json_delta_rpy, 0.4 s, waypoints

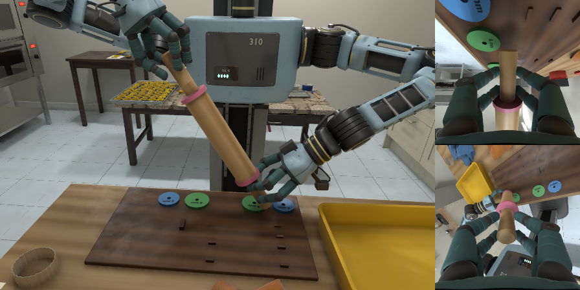R 403 -128 351, 1 54 -84, -40 -77 -50, 22, tips 18 -20 131, 19 18 131, -19 18 131, -19 -19 131. L 408 42 93, -1 -76 -65, 100 -1 0, 20, tips 19 19 130, 19 -18 131, -19 -18 131, -19 18 130. Base. Camera 943 -13 457, -89 -6 -44, -7 100 1

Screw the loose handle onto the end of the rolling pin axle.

{"right": {"position": {"x": -0.7, "y": 0.1, "z": 0.0}, "rotation": {"roll": -3.6, "pitch": -15.1, "yaw": 25.0}, "grip": 0.18, "thumb": {"thumb_x": 0.2, "thumb_y": 0.9, "thumb_z": 0.3}, "index": {"index_x": 0.0, "index_y": 0.6, "index_z": 0.2}, "middle": {"middle_x": 0.0, "middle_y": 0.6, "middle_z": 0.0}, "ring": {"ring_x": 0.0, "ring_y": 1.6, "ring_z": 0.1}}, "left": {"position": {"x": 0.2, "y": 0.0, "z": 0.8}, "rotation": {"roll": -0.2, "pitch": 0.1, "yaw": -0.1}, "grip": 0.05, "thumb": {"thumb_x": -0.1, "thumb_y": -26.7, "thumb_z": -12.7}, "index": {"index_x": 0.0, "index_y": 41.1, "index_z": -28.0}, "middle": {"middle_x": 0.0, "middle_y": 42.6, "middle_z": -31.0}, "ring": {"ring_x": 0.0, "ring_y": -44.0, "ring_z": -34.0}}, "base": {"forward": -0.1, "left": -0.2, "turn_left": 0.0}}
